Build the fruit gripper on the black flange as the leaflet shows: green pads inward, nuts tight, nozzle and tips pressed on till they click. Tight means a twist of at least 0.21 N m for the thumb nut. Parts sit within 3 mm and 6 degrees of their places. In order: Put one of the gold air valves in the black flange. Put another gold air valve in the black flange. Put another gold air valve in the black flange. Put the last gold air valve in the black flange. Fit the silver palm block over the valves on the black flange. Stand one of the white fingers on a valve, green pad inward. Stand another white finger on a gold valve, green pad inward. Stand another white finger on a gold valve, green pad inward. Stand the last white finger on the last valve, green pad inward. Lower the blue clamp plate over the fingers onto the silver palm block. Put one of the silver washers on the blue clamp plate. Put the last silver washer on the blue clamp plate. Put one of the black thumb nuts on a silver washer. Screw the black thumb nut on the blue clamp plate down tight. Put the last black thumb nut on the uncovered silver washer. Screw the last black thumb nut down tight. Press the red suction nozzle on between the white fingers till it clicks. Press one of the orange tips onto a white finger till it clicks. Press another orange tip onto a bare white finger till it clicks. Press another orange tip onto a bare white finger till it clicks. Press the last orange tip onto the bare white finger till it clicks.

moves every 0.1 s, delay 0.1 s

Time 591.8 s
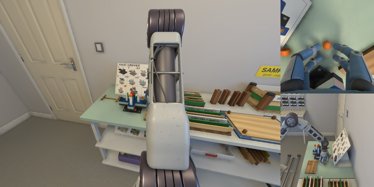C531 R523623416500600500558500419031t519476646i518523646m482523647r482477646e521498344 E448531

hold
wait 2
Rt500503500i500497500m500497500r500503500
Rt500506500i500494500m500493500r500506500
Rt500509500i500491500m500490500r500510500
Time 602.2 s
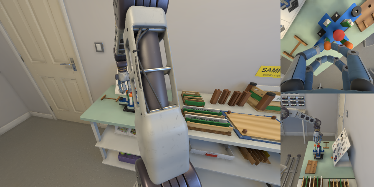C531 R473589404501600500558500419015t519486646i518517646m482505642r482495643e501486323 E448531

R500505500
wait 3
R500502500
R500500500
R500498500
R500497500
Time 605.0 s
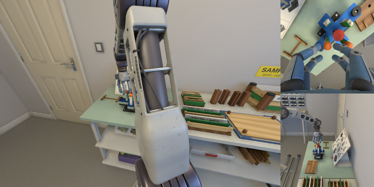C531 R473589404500600500558500419030t519477646i518523647m482521646r482479647e502486323 E448531

R502479502500495500500
R505477506500487500500
R508483510500478500500
R510493512499470500500
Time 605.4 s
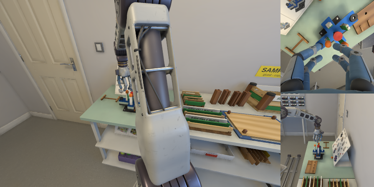C531 R475581405500600500567500426030t519477646i518523647m482522646r482478647e503485321 E448531

R511501514499466500500
R512504514500465500500
R512503514500465500500
R512504514500464500500
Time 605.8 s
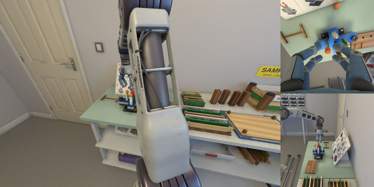C531 R480581411500600500596500471030t519477646i518523647m482522646r482478647e504487325 E448531

R512504515500464500500
R512503514500464500500
R512503515500465500500
R512504514500465500500
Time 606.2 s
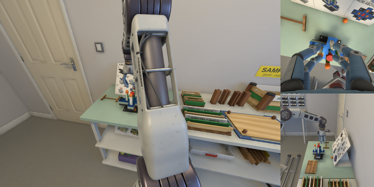C531 R484582417500600500599500516030t519477646i518523647m482522646r482478647e505489329 E448531

R512504514500465500500
R512503514500464500500
R512504515499464500500
R512503514499464500500
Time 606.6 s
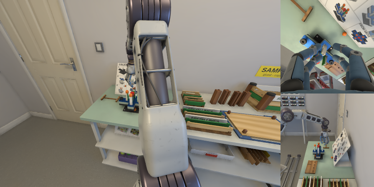C531 R489583423500600500579500562030t519477646i518523647m482522646r482478647e506491334 E448531

R512504515500465500500
R512503514500465501500
R512504514500465501500
R512503514500464500500
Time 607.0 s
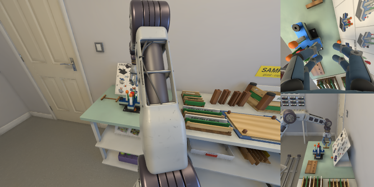C531 R494585429500600499534501594030t519477646i518523647m482522646r482478647e508496340 E448531

R512503514500464500500
R512504515500465500500
R512512514500467501500
R511527512500469500500
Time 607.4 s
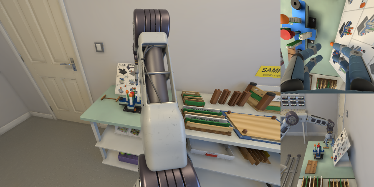C531 R499588435500600499485501599030t519477646i518523647m482522646r482478647e510500345 E448531

R508542509500477500500
R503553504500488500500
R501555501500496500500
R500548500
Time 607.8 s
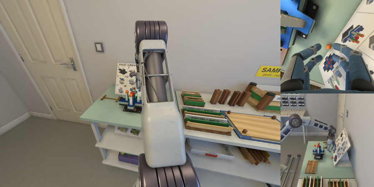C531 R501605438500600499464501593030t519477646i518523647m482522646r482478647e510505350 E448531

R500535500
R500523500
R500512499
hold
